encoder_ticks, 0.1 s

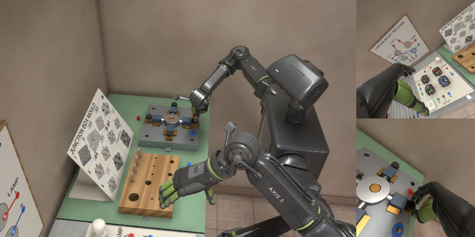R joints 101 70 -118 125 -115 105 -29, 349 -396 96, 1 0 -100, -10 -100 0, 14, tips 13 33 123, 24 63 125, 6 62 124, -10 40 63, -22 40 57. L joints 13 114 30 103 112 -89 24, 352 390 471, 0 0 -100, -100 0 0, 96, tips 15 12 123, 21 -106 124, 4 -106 125, -13 -107 122, -28 -104 102. Torso joints 426. Base. Camera 349 936 1173, 5 -77 -63, -100 -9 3
3193,2839,706,3465,737,3246,1720,14,13,33,123,24,63,125,6,62,124,-10,40,63,-22,40,57,2192,3339,2389,3224,3318,1040,2321,96,15,12,123,21,-106,124,4,-106,125,-13,-107,122,-28,-104,102,426,0,0,2048

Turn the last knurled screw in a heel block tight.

3168,2782,744,3337,919,3291,1939,11,16,35,123,23,62,125,6,60,124,-10,40,63,-21,40,57,2190,3342,2391,3222,3320,1040,2321,96,15,12,123,21,-106,124,4,-106,125,-13,-107,122,-28,-104,102,425,0,0,2048
